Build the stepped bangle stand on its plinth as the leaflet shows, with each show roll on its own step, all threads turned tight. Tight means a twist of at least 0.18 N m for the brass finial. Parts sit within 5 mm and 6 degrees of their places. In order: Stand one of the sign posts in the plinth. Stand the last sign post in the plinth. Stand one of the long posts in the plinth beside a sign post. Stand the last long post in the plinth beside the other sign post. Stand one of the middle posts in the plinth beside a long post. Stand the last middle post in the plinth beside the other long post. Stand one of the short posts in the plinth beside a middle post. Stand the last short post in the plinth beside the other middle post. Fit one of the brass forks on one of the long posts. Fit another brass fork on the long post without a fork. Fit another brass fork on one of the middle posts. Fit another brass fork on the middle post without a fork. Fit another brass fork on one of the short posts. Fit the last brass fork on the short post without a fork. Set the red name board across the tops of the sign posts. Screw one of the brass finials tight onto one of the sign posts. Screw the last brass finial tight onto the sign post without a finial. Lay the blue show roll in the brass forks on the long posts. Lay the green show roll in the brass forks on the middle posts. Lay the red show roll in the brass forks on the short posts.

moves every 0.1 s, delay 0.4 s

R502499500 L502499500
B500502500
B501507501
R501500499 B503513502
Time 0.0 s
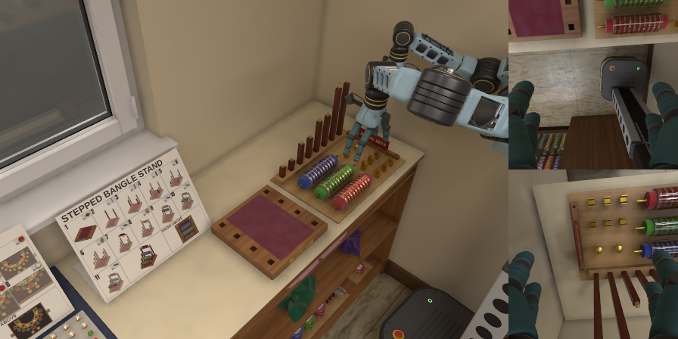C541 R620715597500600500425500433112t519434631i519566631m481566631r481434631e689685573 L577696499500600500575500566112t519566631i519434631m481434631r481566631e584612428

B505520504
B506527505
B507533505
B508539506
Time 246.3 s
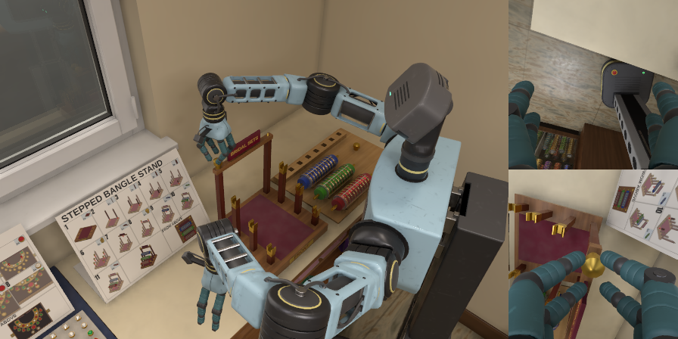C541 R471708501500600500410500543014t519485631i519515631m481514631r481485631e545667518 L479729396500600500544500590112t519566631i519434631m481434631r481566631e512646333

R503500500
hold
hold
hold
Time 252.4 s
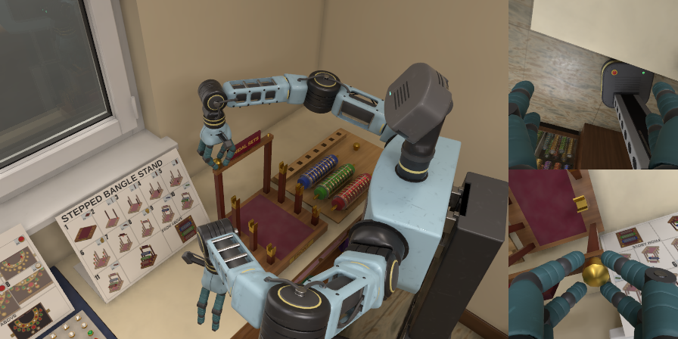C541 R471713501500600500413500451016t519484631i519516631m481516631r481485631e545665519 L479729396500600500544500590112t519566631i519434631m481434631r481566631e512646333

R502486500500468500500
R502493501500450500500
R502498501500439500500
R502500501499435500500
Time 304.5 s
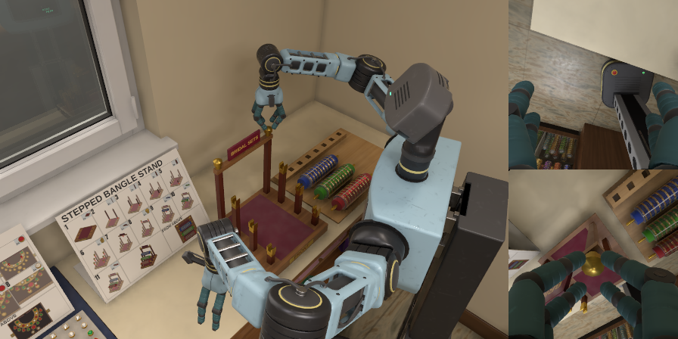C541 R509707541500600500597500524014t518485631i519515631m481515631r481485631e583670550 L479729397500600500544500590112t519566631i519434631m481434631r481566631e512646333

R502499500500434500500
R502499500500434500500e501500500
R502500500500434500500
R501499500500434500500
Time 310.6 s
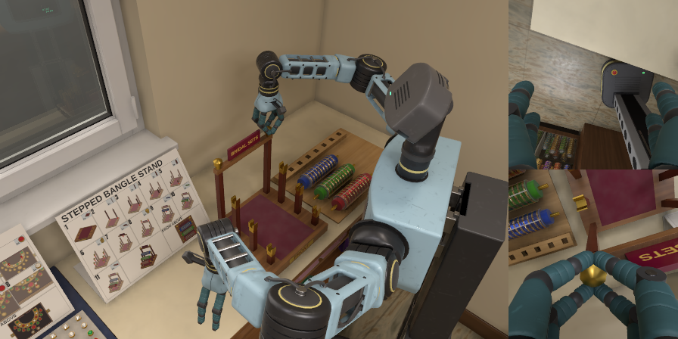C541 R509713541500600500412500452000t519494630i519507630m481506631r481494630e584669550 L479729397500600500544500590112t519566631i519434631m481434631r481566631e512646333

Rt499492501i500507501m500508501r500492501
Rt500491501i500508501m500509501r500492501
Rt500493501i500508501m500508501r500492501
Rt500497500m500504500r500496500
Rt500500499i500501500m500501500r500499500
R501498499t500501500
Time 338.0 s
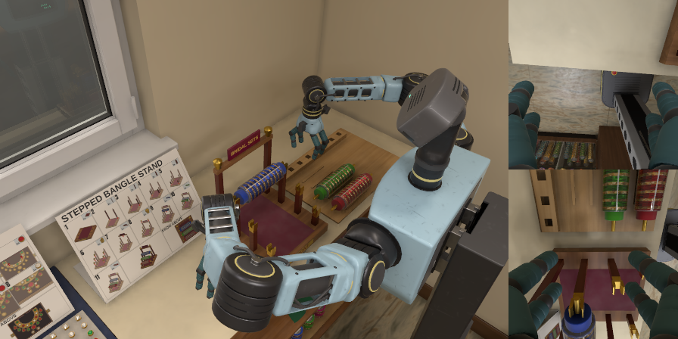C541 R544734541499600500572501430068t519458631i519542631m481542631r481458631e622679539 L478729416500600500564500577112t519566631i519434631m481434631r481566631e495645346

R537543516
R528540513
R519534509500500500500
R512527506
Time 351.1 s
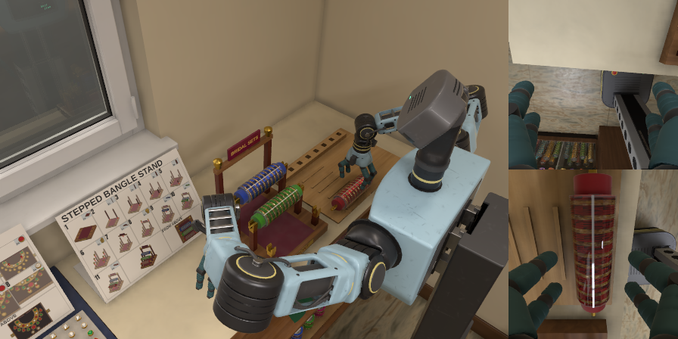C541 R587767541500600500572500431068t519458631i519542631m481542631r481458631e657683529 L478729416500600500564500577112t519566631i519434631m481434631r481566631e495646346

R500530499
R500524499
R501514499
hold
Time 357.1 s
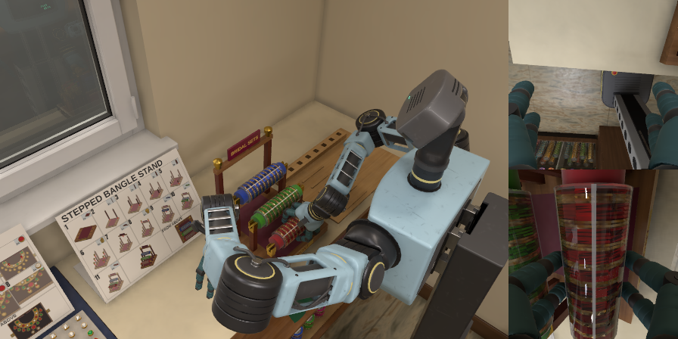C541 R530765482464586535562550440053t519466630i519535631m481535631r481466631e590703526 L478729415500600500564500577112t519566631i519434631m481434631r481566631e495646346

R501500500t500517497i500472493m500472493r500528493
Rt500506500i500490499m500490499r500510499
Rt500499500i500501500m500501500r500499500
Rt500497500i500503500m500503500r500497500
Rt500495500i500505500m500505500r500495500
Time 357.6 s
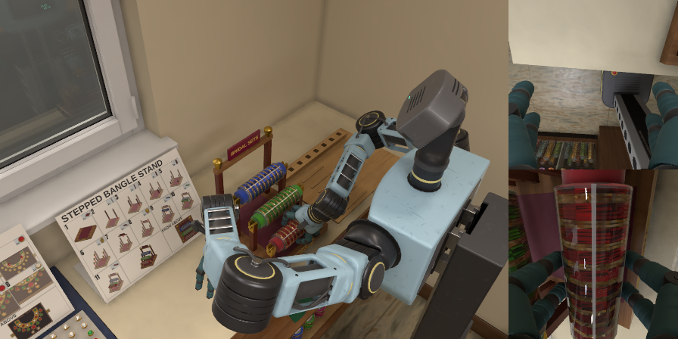C541 R530767482464586535562550440053t519466630i519535631m481535631r481466631e590704526 L478729415500600500564500577112t519566631i519434631m481434631r481566631e495646346

Rt500492500i500508500m500508500r500492500
Rt500494500i500506500m500506500r500494500
Ri500503500m500503500
R502498499r500499500
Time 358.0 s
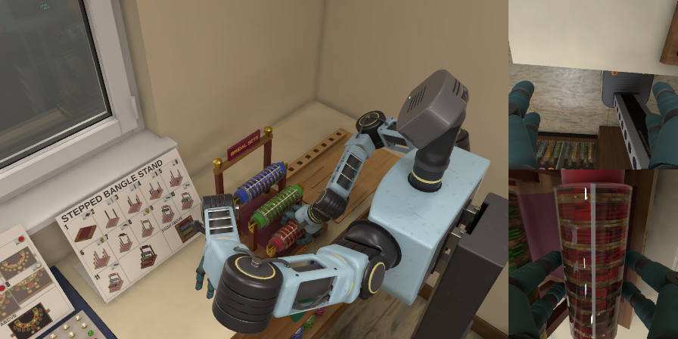C541 R530767482464586535562551440058t519463631i519538631m481538631r481463631e590704526 L478729415500600500564500577112t519566631i519434631m481434631r481566631e495646346

R505491496
R509482493
R514471489
R517463488e492481503
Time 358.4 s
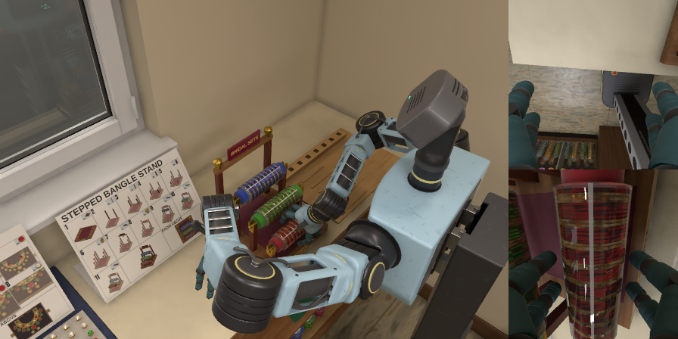C541 R530767482464586535562550440071t519457631i519543631m481543631r481457631e590704526 L478729415500600500564500577112t519566631i519434631m481434631r481566631e495646346

R520458492e492471506
R521458498e495464509
R521462503e501465511
R519468506e505470510
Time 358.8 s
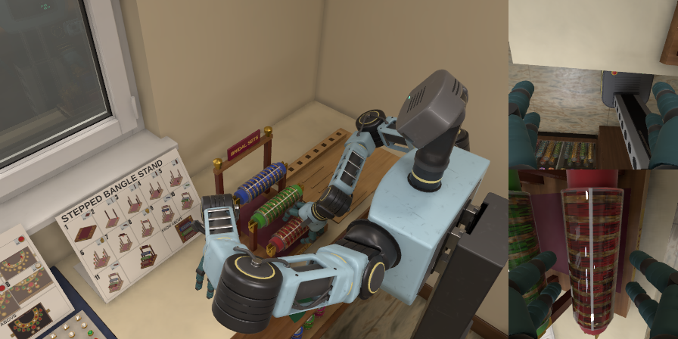C541 R533761480464586535562550440071t519457631i519543631m481543631r481457631e590703526 L478729415500600500564500577112t519566631i519434631m481434631r481566631e495646346

R515475507
R511482506
R507489504
hold
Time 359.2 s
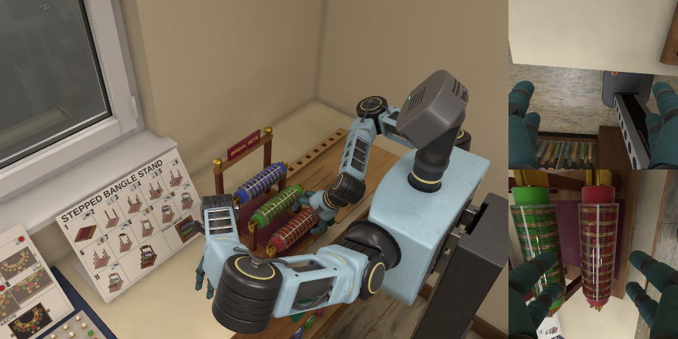C541 R539747479463586535562551440071t519456631i519543631m481543631r481457631e588693529 L478729415500600500564500577112t519566631i519434631m481434631r481566631e495646346

hold
hold
hold
hold
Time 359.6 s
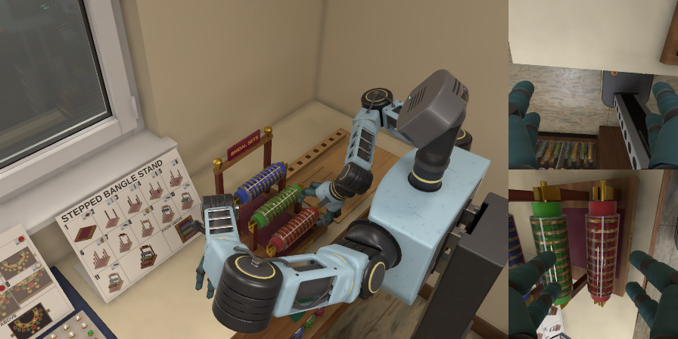C541 R542741480464586535562551440071t519456631i519543631m481543631r481457631e591687531 L478729415500600500564500577112t519566631i519434631m481434631r481566631e495646346

hold
hold
hold
hold
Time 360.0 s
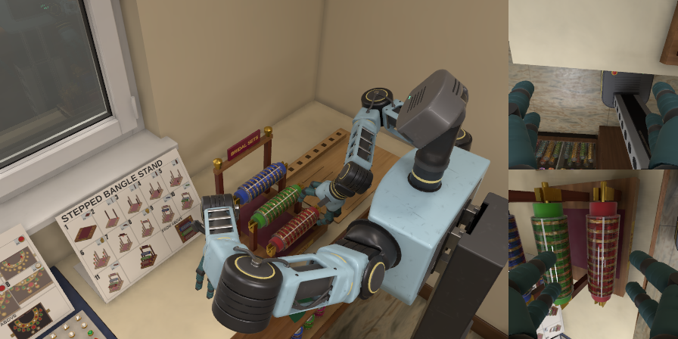C541 R542741481464586535562550440071t519456631i519543631m481543631r481457631e591687531 L478729415500600500564500577112t519566631i519434631m481434631r481566631e495646346

hold
hold
hold
hold
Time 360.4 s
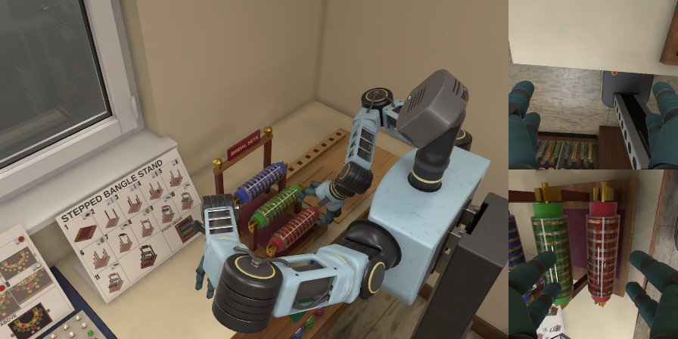C541 R542741481464586535562550440071t519456631i519543631m481543631r481457631e591687531 L478729415500600500564500577112t519566631i519434631m481434631r481566631e495646346

done
